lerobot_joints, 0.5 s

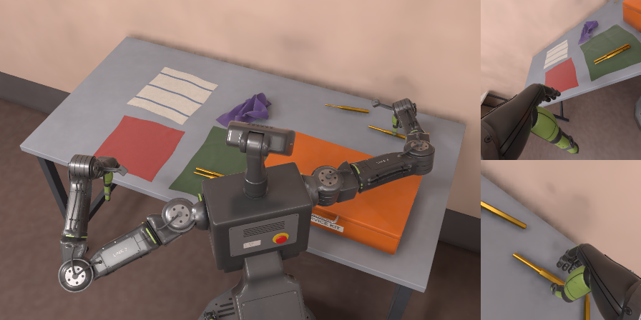R joints 101 87 -113 74 72 -46 37, 438 -681 40, 1 0 -100, 76 -65 0, 34, tips 15 22 124, 21 71 126, 4 72 125, -12 72 121, -28 74 109. L joints 121 111 -80 129 106 -89 1, 270 400 232, 0 0 -100, -94 35 0, 96, tips 15 12 123, 21 -106 124, 4 -106 125, -13 -107 122, -28 -104 102. Torso joints 339. Base. Camera -917 248 1562, 66 -15 -74, -24 -97 -2
{"right_j1.pos": 100.5, "right_j2.pos": 87.0, "right_j3.pos": -113.3, "right_j4.pos": 73.5, "right_j5.pos": 72.3, "right_j6.pos": -45.8, "right_j7.pos": 37.4, "right_grip.pos": 36, "right_thumb_x.pos": 15.2, "right_thumb_y.pos": 22.0, "right_thumb_z.pos": 124.3, "right_index_x.pos": 21.2, "right_index_y.pos": 71.3, "right_index_z.pos": 125.6, "right_middle_x.pos": 4.4, "right_middle_y.pos": 71.8, "right_middle_z.pos": 124.9, "right_ring_x.pos": -12.2, "right_ring_y.pos": 71.7, "right_ring_z.pos": 121.4, "right_little_x.pos": -27.7, "right_little_y.pos": 74.1, "right_little_z.pos": 108.9, "left_j1.pos": 120.5, "left_j2.pos": 111.2, "left_j3.pos": -80.5, "left_j4.pos": 128.9, "left_j5.pos": 106.1, "left_j6.pos": -89.3, "left_j7.pos": 1.4, "left_grip.pos": 100, "left_thumb_x.pos": 15.1, "left_thumb_y.pos": 12.0, "left_thumb_z.pos": 123.1, "left_index_x.pos": 21.1, "left_index_y.pos": -105.7, "left_index_z.pos": 124.2, "left_middle_x.pos": 4.0, "left_middle_y.pos": -106.2, "left_middle_z.pos": 125.3, "left_ring_x.pos": -12.6, "left_ring_y.pos": -106.9, "left_ring_z.pos": 121.5, "left_little_x.pos": -28.1, "left_little_y.pos": -104.4, "left_little_z.pos": 102.2, "t1.pos": 338.6, "forward.pos": 0.0, "left.pos": 0.0, "turn_left.pos": 0.0}

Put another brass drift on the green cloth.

{"right_j1.pos": 97.3, "right_j2.pos": 86.3, "right_j3.pos": -114.8, "right_j4.pos": 73.3, "right_j5.pos": 71.8, "right_j6.pos": -41.6, "right_j7.pos": 40.1, "right_grip.pos": 36, "right_thumb_x.pos": 15.3, "right_thumb_y.pos": 21.9, "right_thumb_z.pos": 124.3, "right_index_x.pos": 21.2, "right_index_y.pos": 71.3, "right_index_z.pos": 125.6, "right_middle_x.pos": 4.4, "right_middle_y.pos": 71.9, "right_middle_z.pos": 124.9, "right_ring_x.pos": -12.2, "right_ring_y.pos": 71.8, "right_ring_z.pos": 121.3, "right_little_x.pos": -27.7, "right_little_y.pos": 74.3, "right_little_z.pos": 108.9, "left_j1.pos": 120.5, "left_j2.pos": 111.2, "left_j3.pos": -80.5, "left_j4.pos": 128.9, "left_j5.pos": 106.1, "left_j6.pos": -89.3, "left_j7.pos": 1.4, "left_grip.pos": 100, "left_thumb_x.pos": 15.0, "left_thumb_y.pos": 11.9, "left_thumb_z.pos": 123.1, "left_index_x.pos": 21.1, "left_index_y.pos": -105.6, "left_index_z.pos": 124.2, "left_middle_x.pos": 3.9, "left_middle_y.pos": -106.2, "left_middle_z.pos": 125.3, "left_ring_x.pos": -12.6, "left_ring_y.pos": -106.9, "left_ring_z.pos": 121.5, "left_little_x.pos": -28.2, "left_little_y.pos": -104.4, "left_little_z.pos": 102.2, "t1.pos": 338.6, "forward.pos": 0.1, "left.pos": 0.3, "turn_left.pos": 0.0}
